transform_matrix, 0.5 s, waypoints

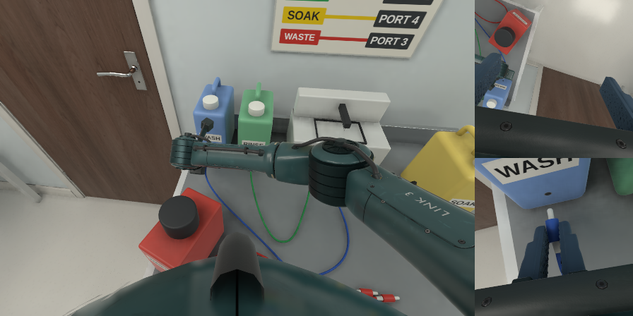R 572 90 58, 61 -9 -79, -16 -99 0, 14. L 206 286 616, 0 0 -100, 0 100 0, 110. Base. Head 0 48. Camera 108 0 580, 67 0 -74, 0 -100 0
right matrix: 0.776 -0.156 0.611 0.572 -0.125 -0.988 -0.094 0.090 0.618 -0.003 -0.786 0.058; gripper: 0.014
left matrix: -1.000 0.001 0.000 0.206 0.001 1.000 -0.003 0.286 0.000 -0.003 -1.000 0.616; gripper: 0.110
base: 0.000 0.000 0.000
head: -0.001 0.838

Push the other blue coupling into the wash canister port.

right matrix: 0.776 -0.156 0.611 0.588 -0.125 -0.988 -0.094 0.086 0.618 -0.003 -0.786 0.055; gripper: 0.000
